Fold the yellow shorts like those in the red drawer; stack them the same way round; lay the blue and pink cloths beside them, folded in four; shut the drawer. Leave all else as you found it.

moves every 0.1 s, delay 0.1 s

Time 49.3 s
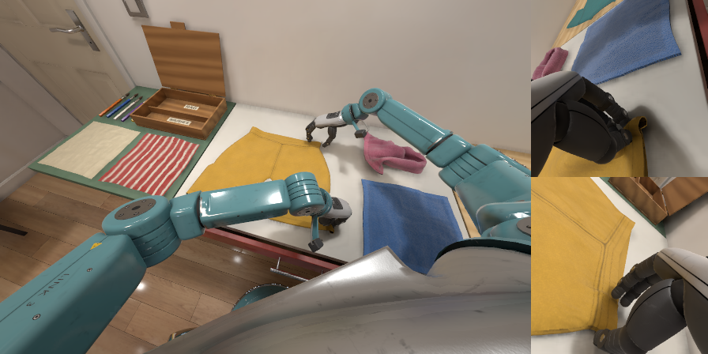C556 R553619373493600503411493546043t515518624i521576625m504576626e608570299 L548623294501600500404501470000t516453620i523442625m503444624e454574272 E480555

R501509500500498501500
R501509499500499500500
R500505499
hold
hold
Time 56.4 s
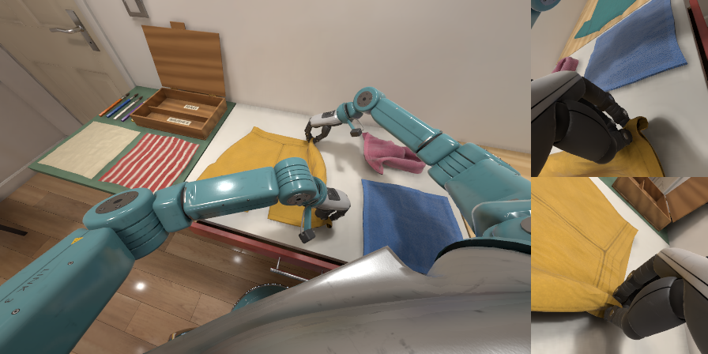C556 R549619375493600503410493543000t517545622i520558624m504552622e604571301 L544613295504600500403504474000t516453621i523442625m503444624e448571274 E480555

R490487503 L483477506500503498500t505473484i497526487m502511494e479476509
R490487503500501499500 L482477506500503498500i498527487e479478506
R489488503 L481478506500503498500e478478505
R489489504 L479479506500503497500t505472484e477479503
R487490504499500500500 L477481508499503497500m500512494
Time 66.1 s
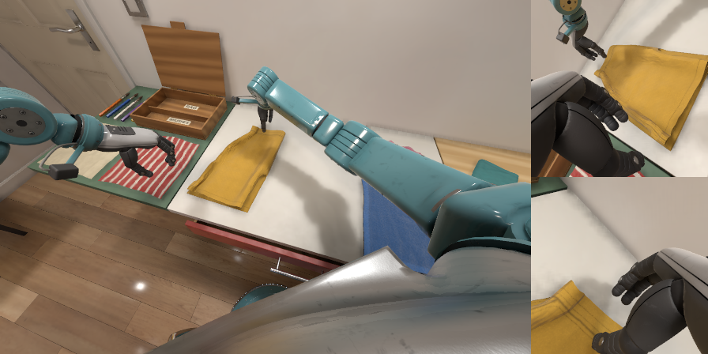C556 R503613390499600496522504597050t515515624i521579625m504579626e551570316 L437588317500600500430500429039t515480624i521426625m504426625e382549240 E480555

R499520500499505500500
R500515500499503500500
hold
R500502500
hold
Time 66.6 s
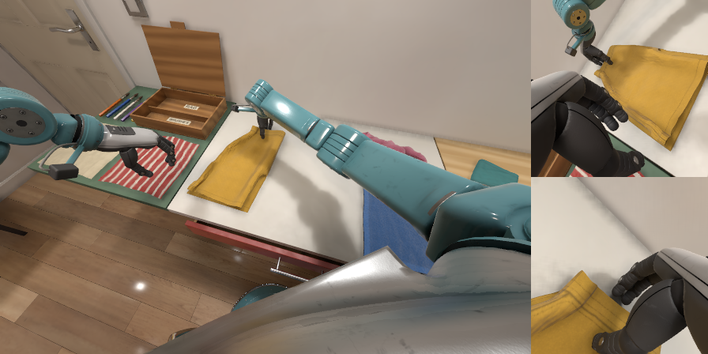C556 R503621389499600494528506596050t515515624i521579625m504579626e547571314 L437588317500600500430500429039t515480624i521426625m504426625e382549240 E480555

hold
R500501500
R500503500
R500505500
R500506500
R500506499
R500506499
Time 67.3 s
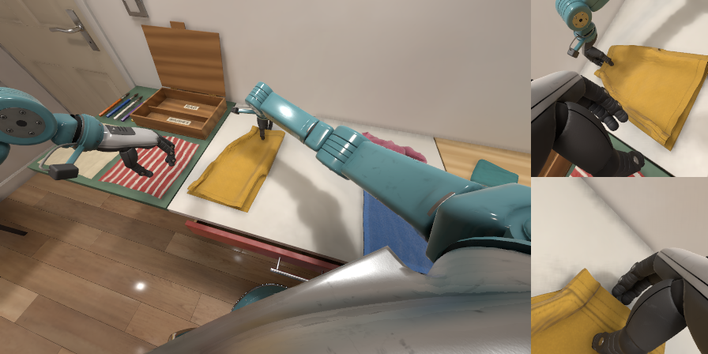C556 R503622390499600495528506596050t515515624i521579625m504579625e547572314 L437588317500600500430500429039t515480624i521426625m504426625e382549240 E480555

R500507499t501500500
hold
Rt501500500m500501500
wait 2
Ri500501500
Rt502500500
hold
Rm501501500
Rt501502500i500498500m500498500
R500506498t501506500i500497500m500499500
R500505498499501500500t502514498i500492499m500496499
R500505497t503526495i500483498m500492499
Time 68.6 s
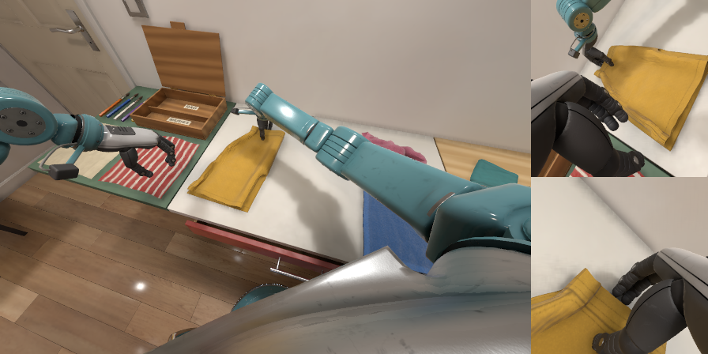C556 R503623390499600495528505596049t514515624i521579625m504578625e546572314 L437588317500600500430500429039t515480624i521426625m504426625e382549240 E480555

R500505497t503529493i499481497m500490498
R500504498t503531489i499480494m500487497
Rt502523491i499484495m500488497
R500503498t501512496i500490497m500492499
R500504497t501508499i500492499m500497501
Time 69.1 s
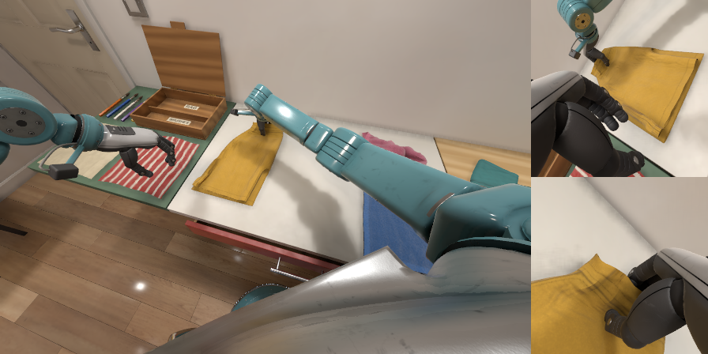C556 R502623389499600495529506596006t516541619i520561622m504564622e546573314 L437588317500600500430500429039t515480624i521426625m504426625e382549240 E480555

Rt500505499i500493499m500498501
R500505497t500503500
Rt500502500i500493499m500497500
R500505497t500503500 L500501500
R500505496t501509497i500489497m500495499
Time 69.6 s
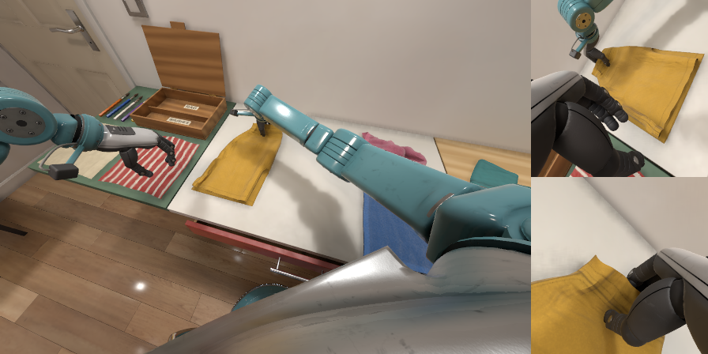C556 R502623388499600495529505596006t517541621i520561624m504562624e547573314 L437588317500600500430500429039t515480624i521426625m504426625e382549240 E480555

R500506496t501514495i500486495m500493498
R500506496t502522489i499481492m501490496
R500505496t503524488i499479491m501490496
Rt503526486i499477490m501490496
R500505497t503526486i500476490m500490496
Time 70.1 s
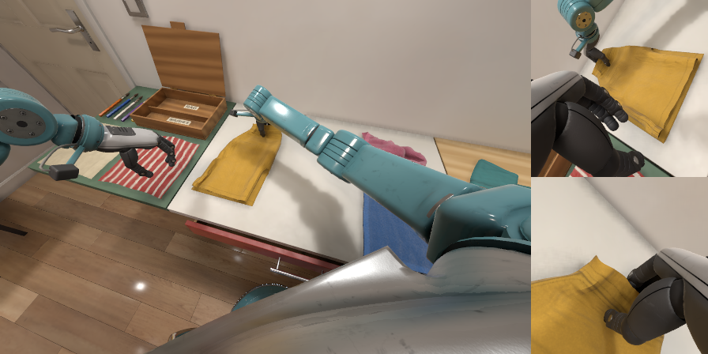C556 R502623387499600495529505596003t517542621i520561624m505559624e547574313 L437588317500600500430500429039t515480624i521426625m504426625e382549240 E480555

R500505497t503527486
R500505496m500489495
R500505497t502528485i495476489m500488495
hold
hold
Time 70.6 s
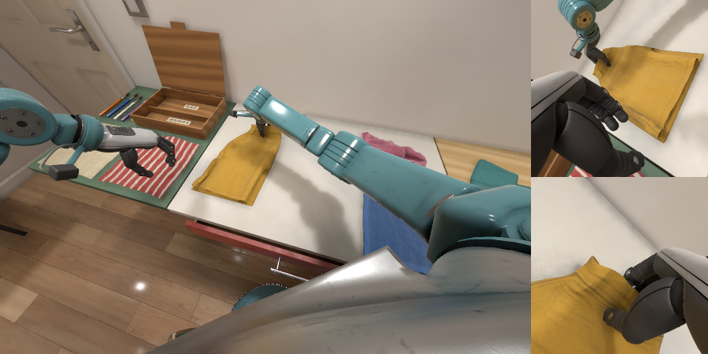C556 R502623386499600495529505596002t518542621i524560625m504558624e548574313 L437588317500600500430500429039t515480624i521426625m504426625e382549240 E480555

Rt503529485
R500500500500500500500i496475489m501489495
R500499499
R500499497t503529484i497473488m502488495
R500494494501500499500
R499487492t504530483
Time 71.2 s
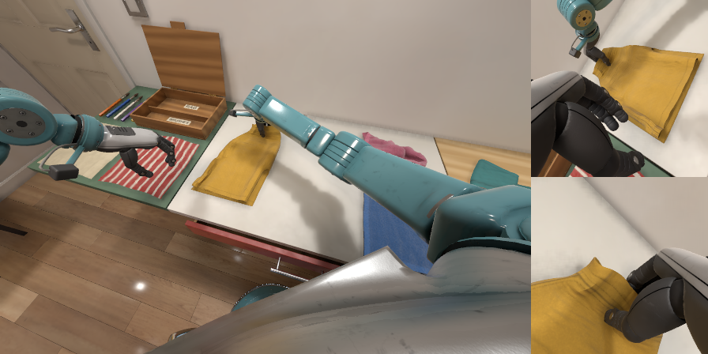C556 R502622385498600496529505596001t516542622i520560626m504556624e548575313 L437588317500600500430500429039t515480624i521426625m504426625e382549240 E480555

R498481491502499499500i499473487m500488494
R496476489503500499500
R496475486503500499500t504531483
R495475485503500499500i498473487
R495476483503500499500
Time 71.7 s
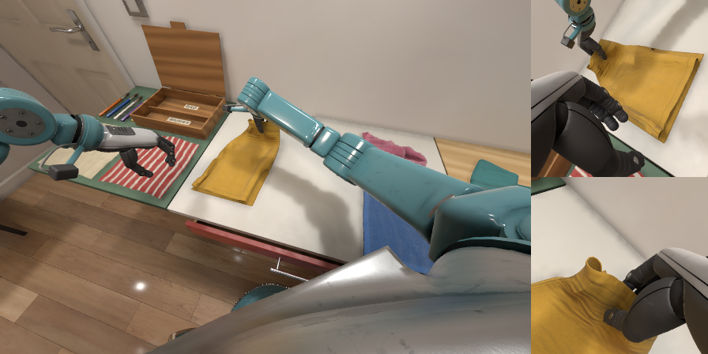C556 R500611380500600500529500596000t517542622i521560626m503556624e551576313 L437588317500600500430500429039t515480624i521426625m504426625e382549240 E480555

R494477482503500499500i498472487
R494479480503500499500
R493480478503500498500
R493482477503500498500t504532482
R492483476502500499500m502488494e498499501
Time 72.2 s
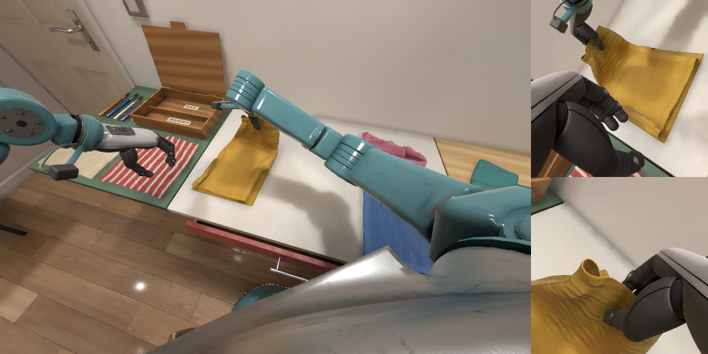C556 R497599370502600507528493596000t516542622i521559626m502556624e552576313 L437588317500600500430500429039t515480624i521426625m504426625e382549240 E480555

R492485475502500499500e497499500
R492486475503500499500e498495502
R488486475504499500500e506474515
R492491478503500499500e514452525
R497495480e510453521
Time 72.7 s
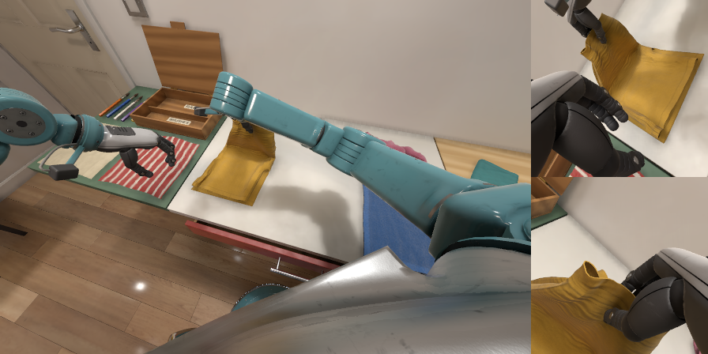C556 R492592357503599513527486595000t516542622i521560626m503556625e552572315 L437588317500600500430500429039t515480624i521426625m504426625e382549240 E480555

R497496477501501499500e503459514
R493496473502500499500e495463510
R492498473502500499500e490463508
R492500473502500499500e487466505
R492502473502501499500e482473501
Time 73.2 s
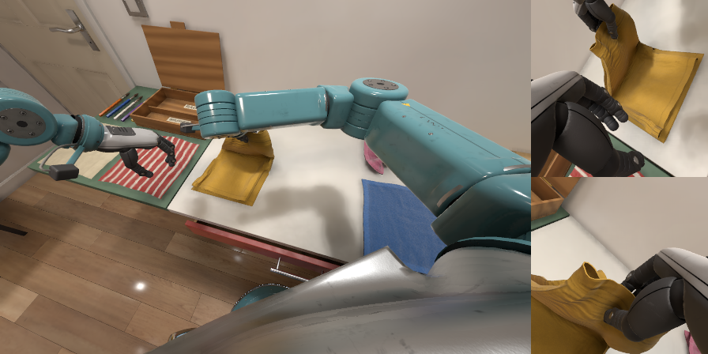C556 R490590344505598517528482594000t516543622i521560626m502556625e553550323 L437588317500600500430500429039t515480624i521426625m504426625e382549240 E480555

R492504472503500499500e480477499
R492506473503500499500e478480497
R492508474503500499500e477484496
R492510475502500499500e476488494
R492513476502500499500e476492493
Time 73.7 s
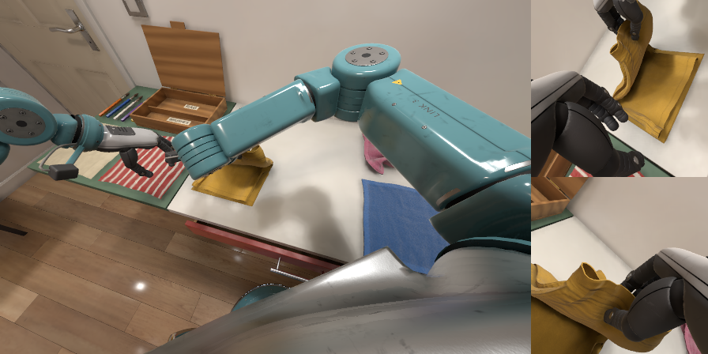C556 R486593330507597523527476593000t516543622i521560626m502556625e543539322 L437588317500600500430500429039t515480624i521426625m504426625e382549240 E480555

R493515477503500499500e474495491
R494516478503500499500e476499491
R494517479503500499500e476503490
R494519481503500499500e476506489
R495521482503500499500e477508488
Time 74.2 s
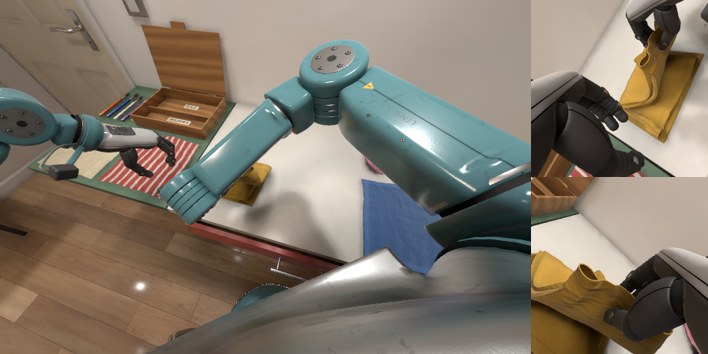C556 R482602319508595529527470592000t516543622i521560626m502556625e530537317 L437588317500600500430500429039t515480624i521426625m504426625e382549240 E480555

R495522484503500499500e479510488
R496521486502500499500e482512489
R497520489502500499500e486513490
R498517492502500499500e488511491
R498515493502500499500
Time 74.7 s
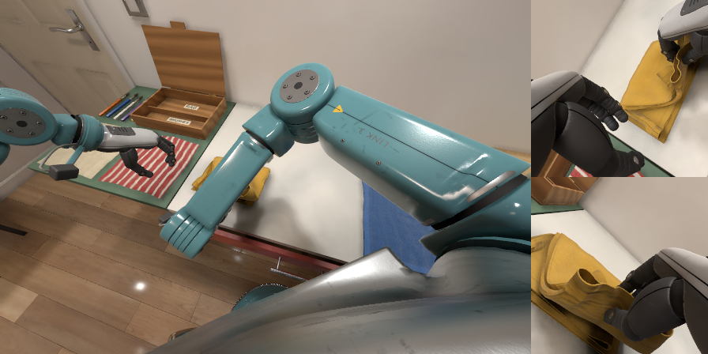C556 R480613312510594533526465590000t516543622i521560626m502556625e520542312 L437588317500600500430500429039t515480624i521426625m504426625e382549240 E480555

R498513494
R499510496501500500500
R499506498
hold
hold
